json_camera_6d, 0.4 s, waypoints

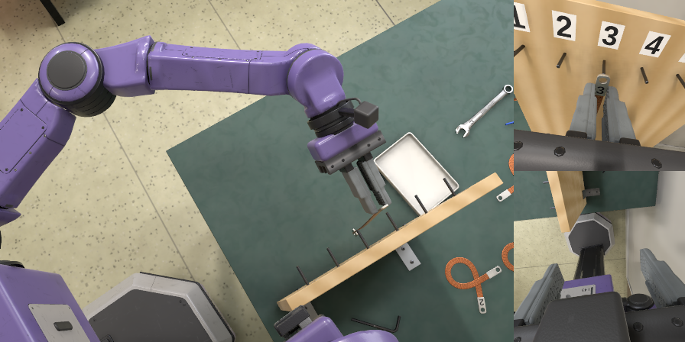R 64 195 511, 1 26 97, 58 79 -21, 94. L 175 45 761, 48 87 13, -86 49 -12, 13. Camera 1094, -1 -26 -97
{"right": {"position": [0.064, 0.195, 0.511], "rotation": [0.818, -0.558, 0.139, 0.575, 0.789, -0.215], "gripper": 0.094}, "left": {"position": [0.175, 0.045, 0.761], "rotation": [0.172, 0.051, -0.984, -0.862, 0.491, -0.125], "gripper": 0.013}}

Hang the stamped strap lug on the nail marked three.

{"right": {"position": [0.064, 0.195, 0.511], "rotation": [0.818, -0.558, 0.139, 0.575, 0.789, -0.215], "gripper": 0.094}, "left": {"position": [0.180, 0.054, 0.759], "rotation": [0.172, 0.051, -0.984, -0.862, 0.491, -0.125], "gripper": 0.000}}
